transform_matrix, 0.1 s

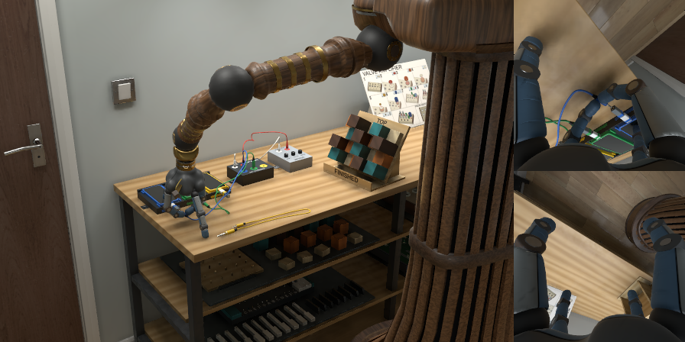R 411 -495 283, 0 0 -100, 0 100 0, 195, tips 0 -110 179, 109 0 179, 0 109 179, -109 0 179. L 403 721 25, 13 3 -99, -24 97 0, 3, tips 0 11 163, 127 0 171, -1 -12 163, -127 0 171. Base. Camera -1331 1165 938, 85 -34 -39, -38 -93 -1
right matrix: -1.000 0.000 -0.002 0.411 0.000 1.000 -0.001 -0.495 0.002 -0.001 -1.000 0.283; gripper: 0.195; thumb: 0.000 -0.110 0.179; index: 0.109 0.000 0.179; middle: 0.000 0.109 0.179; ring: -0.109 0.000 0.179
left matrix: -0.962 -0.239 0.130 0.403 -0.237 0.971 0.034 0.721 -0.135 0.002 -0.991 0.025; gripper: 0.003; thumb: 0.000 0.011 0.163; index: 0.127 0.000 0.171; middle: -0.001 -0.012 0.163; ring: -0.127 0.000 0.171
base: 0.000 0.000 0.000

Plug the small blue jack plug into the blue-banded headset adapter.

right matrix: -1.000 0.000 -0.003 0.411 0.000 1.000 0.000 -0.495 0.003 0.000 -1.000 0.284
left matrix: -0.966 -0.222 0.131 0.404 -0.220 0.975 0.032 0.721 -0.134 0.002 -0.991 0.025; gripper: 0.000; thumb: 0.000 0.008 0.161; middle: -0.002 -0.008 0.160; ring: -0.128 0.000 0.171
